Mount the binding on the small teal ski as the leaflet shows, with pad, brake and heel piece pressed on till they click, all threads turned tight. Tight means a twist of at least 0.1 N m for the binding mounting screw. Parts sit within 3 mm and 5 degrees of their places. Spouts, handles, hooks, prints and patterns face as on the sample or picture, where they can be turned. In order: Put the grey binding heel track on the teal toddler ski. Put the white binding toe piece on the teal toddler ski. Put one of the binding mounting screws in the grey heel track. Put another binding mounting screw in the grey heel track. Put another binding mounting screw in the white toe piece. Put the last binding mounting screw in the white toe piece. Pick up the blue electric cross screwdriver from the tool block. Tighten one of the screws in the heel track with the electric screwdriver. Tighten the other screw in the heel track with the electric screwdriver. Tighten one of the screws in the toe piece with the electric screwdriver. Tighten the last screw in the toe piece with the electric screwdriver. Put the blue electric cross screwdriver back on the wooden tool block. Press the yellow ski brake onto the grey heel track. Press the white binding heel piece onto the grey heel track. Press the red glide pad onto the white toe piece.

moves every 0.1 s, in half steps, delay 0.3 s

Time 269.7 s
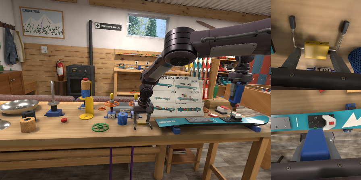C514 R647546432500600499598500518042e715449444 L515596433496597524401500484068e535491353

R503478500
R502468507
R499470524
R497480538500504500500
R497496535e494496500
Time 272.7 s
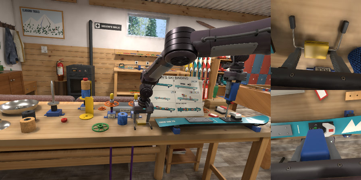C514 R645545440500600499599500516042e715449444 L515595433496597524401500484068e535491353

hold
R503514500
hold
R503514500
R504514498
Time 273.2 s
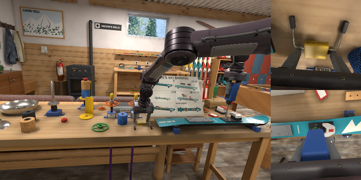C514 R646545440500600499599500516042e715449444 L515595433496597524401500484068e535491353

R504514498
hold
hold
hold
hold
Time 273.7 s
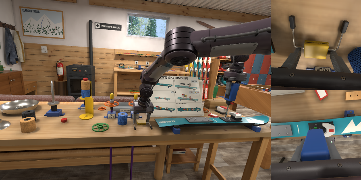C514 R646546440500600499599500516042e715449444 L515595433496597524401500484068e535491353

hold
hold
hold
R503512500
hold
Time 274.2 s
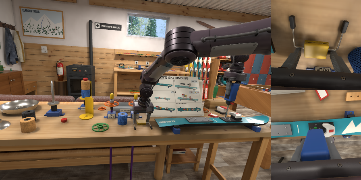C514 R646546440500600499598500519042e715449444 L515595433496597524401500484068e535491353

R503510500 L503498500501500499460
R503506500501500501500 L503498500500500500460
R503502500 L501500499500500500460
R503498500
R504494498501500501500
R504492498 L504496498500500500460
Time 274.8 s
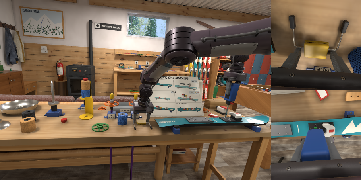C514 R646546440500600499598500519042e715449444 L515595433496597524401500484068e535491353

R503480500 L503496497500500500490
R503464503 L503496497500500500490
R513452518 L503488497500500500490
R531448543e531482482 L503472497
R543456568e536488482 L508448500501504501500
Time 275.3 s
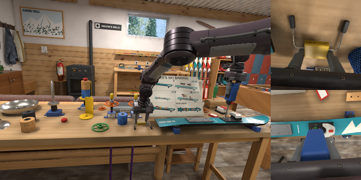C514 R646542441500600499598500519042e717448443 L515595433496597524401500484051e535491352

R554476583e532500489 L520424499500508500500
R560490591500502500500e527508495 L545424499500520500500
R560496594e518508498 L578444499499534501500
R558496593 L600470498499544501500
R557496592 L609486498500550500500e505482510
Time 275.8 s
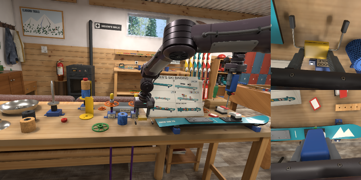C514 R655533457500600499598500518042e727446439 L518583433497597525401500489051e532484348

R557498592 L610496496500552497500
R557496592 L610496496499552499500
R557496592501502499500e475498512 L610496496500550500500
R555496593e464498515 L612496495500550500500
R554494592e455506518 L610496494500550500500
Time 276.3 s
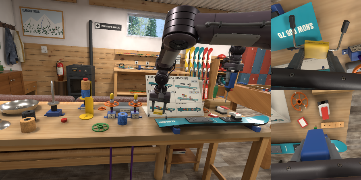C514 R671533483500600499598501518042e729449439 L546577433508597523405500533051e533479349

R555496590e446514523 L609496495501552499500
R552496587e436520525 L606496495500550497500
R545498578e429530526 L600498495499546499500
R537502565e426542526 L597498495500546500500
R525508543e441546522 L599496494500548500500
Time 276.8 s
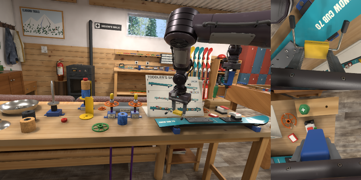C514 R688533512500600498599500517042e718451444 L579576433518597516435500576051e537477359

R513512521e461542515 L600496493500548500500
L595498493501544499500
L578502493501536499500
R500496492 L549510494500522500500
L523514496500512500500
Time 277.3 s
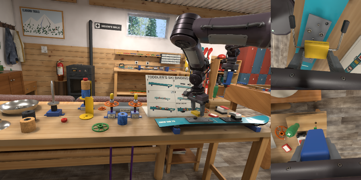C514 R694535524500600499599500517042e707459448 L603576432523597507471500596051e548476374

L507510498
L500502497
hold
hold
R500496492501502501500
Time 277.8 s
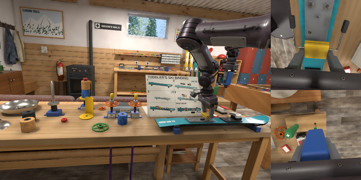C514 R694535524500600499599500517042e707459449 L613579432524597503486500599051e552478379

hold
R500496492500500500500 L498498496
L497498494
hold
hold
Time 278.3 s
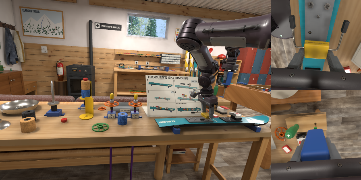C514 R694535523500600499599500516042e708459448 L613578432524597503486500599051e552478379

R501498493
hold
R498506496
R496516499
R497526497
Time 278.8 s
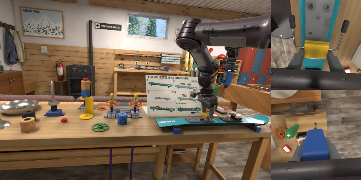C514 R694536523500600499599500516042e707459448 L613578432524597503486500599051e552477379

R498532496
R500534492
R500534492
R500534494
R500534494
